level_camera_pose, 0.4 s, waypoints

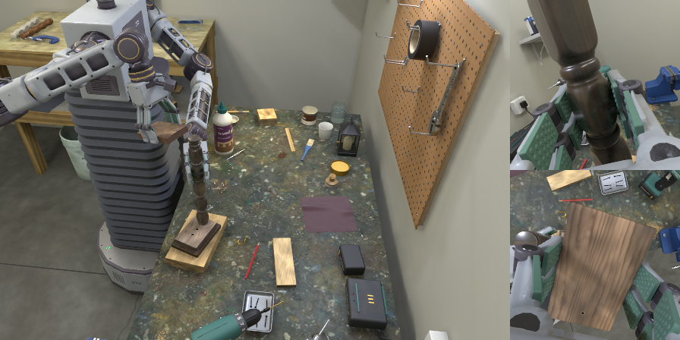R -242 594 894, 22 97 -15, -59 1 -81, 75. L -173 813 971, 17 0 -99, -99 1 -17, 38. Camera 1914, 1 63 78, 100 -1 0
R439649474522597485441501419075 L457703493517500401401501483038

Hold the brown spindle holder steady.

R450654487509599494441501419060 L457703493517500401401501483033
